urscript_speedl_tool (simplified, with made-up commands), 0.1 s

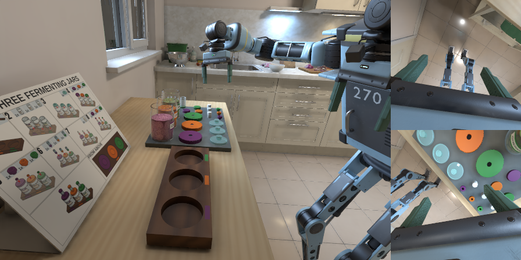R 105 187 960, 8 97 -24, -84 19 50, 110. L 371 152 457, 0 100 0, -24 0 97, 110. Base. Camera 396, 2 41 91, 100 -5 0

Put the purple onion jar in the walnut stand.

right: speedl(in_tool([0.137, 0.011, -0.010, -0.14, -0.19, -0.59]), a=5)
right: rq_move(0)
left: speedl(in_tool([0.000, 0.000, 0.000, 0.00, 0.00, 0.00]), a=5)
left: rq_move(0)
set_base([0.000, 0.000, 0.00])
